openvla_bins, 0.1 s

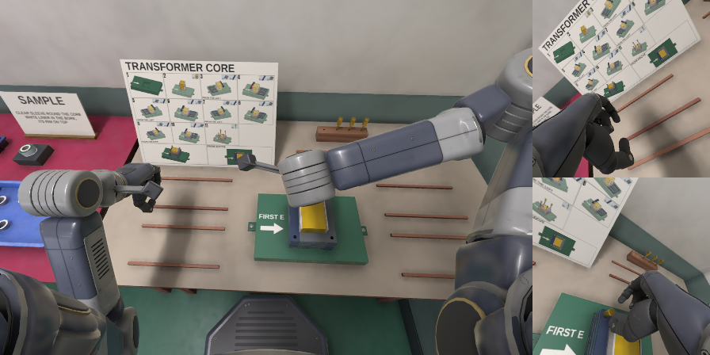R 74 22 548, -1 56 83, 30 -79 53, 16, tips 15 25 124, 15 69 126, 7 44 72, -10 41 64, -21 38 58. L -270 46 551, -1 57 82, 0 82 -57, 16, tips 17 -25 106, 17 -69 107, 6 -43 74, -10 -40 66, -21 -39 60. Base. Head 0 55. Camera 592, 0 -57 -82

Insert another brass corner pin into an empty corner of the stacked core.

132 120 131 128 128 128 43 128 128 128 128 128 128 127 128 130 128 128 129 128 128 128 128 128 128 128 128 128 43 128 128 128 128 128 128 128 128 128 128 128 128 128 128 128 128 128 128 128 128
